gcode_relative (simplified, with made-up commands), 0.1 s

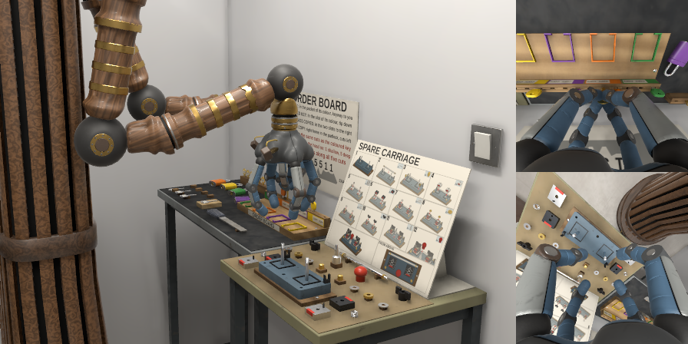R 374 -304 184, 0 0 -100, 10 100 0, 78, tips 0 -49 179, 49 0 179, 0 48 179, -48 0 179. L 657 150 99, 6 1 -100, -70 72 -4, 3, tips 0 12 177, 10 1 178, -1 -10 178, -12 0 177. Base. Camera -354 -1538 598, 46 86 -23, 88 -47 0

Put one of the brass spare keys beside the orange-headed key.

T1 G91 G1 X0.0 Y0.0 Z0.0 A0.0 B0.0 C0.0 S78.4
T2 G91 G1 X-0.2 Y0.2 Z-3.0 A0.0 B0.0 C0.0 S0.0
T2 M100 (index) -1.0 -1.1 0.0
T2 M100 (middle) 1.7 0.0 0.0
T2 M100 (ring) 0.0 1.6 0.0
